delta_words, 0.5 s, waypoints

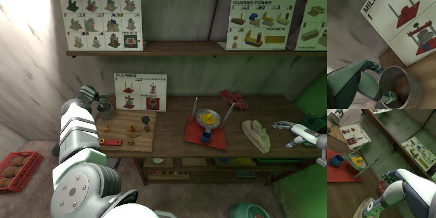R 542 468 310, -14 91 38, -31 -41 86, 81, tips 13 -10 103, 18 89 104, 3 90 105, -11 90 102. L -446 579 659, 1 100 1, 29 1 -96, 62, tips 13 -2 104, 20 -77 105, 5 -77 105, -8 -34 55. Base. Head 37 44. Camera 710, 0 69 72, 100 0 0

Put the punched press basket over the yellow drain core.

R near 1 tipaway 0t500500500 L down 3 near 1 tipaway 0 close 1t500500500i500500500m500500500r500500500 B500500500
